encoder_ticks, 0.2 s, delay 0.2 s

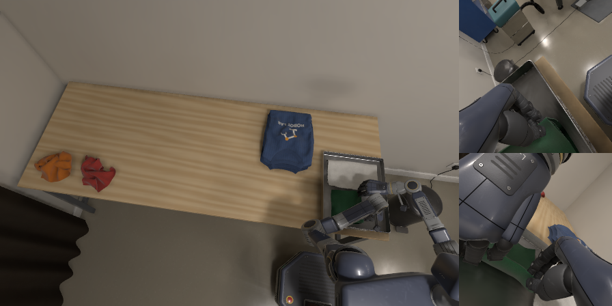R joints 29 39 -58 60 88 -72 -84, 496 -35 68, 0 32 -95, 0 95 32, 0, tips 15 37 125, 21 53 126, 4 51 126, -12 47 122, -28 49 109. L joints 7 32 -61 86 39 -86 -33, 371 -44 65, 0 32 -95, 0 95 32, 1, tips 15 -35 126, 21 -51 126, 4 -50 126, -13 -48 122, -27 -49 109. Torso joints 681. Base. Camera -10 574 1460, 42 8 -91, 16 -99 -1
2383,2490,1385,2736,3046,1232,1091,0,15,37,125,21,53,126,4,51,126,-12,47,122,-28,49,109,2127,2415,1352,3024,2486,1075,1670,1,15,-35,126,21,-51,126,4,-50,126,-13,-48,122,-27,-49,109,681,0,0,2048

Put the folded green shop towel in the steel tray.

2395,2474,1411,2656,3080,1210,979,0,16,51,120,20,46,123,5,46,124,-12,47,122,-28,50,109,2040,2440,1354,2927,2479,1124,1700,0,16,-53,120,21,-45,123,5,-44,123,-12,-48,122,-27,-49,109,681,0,0,2048
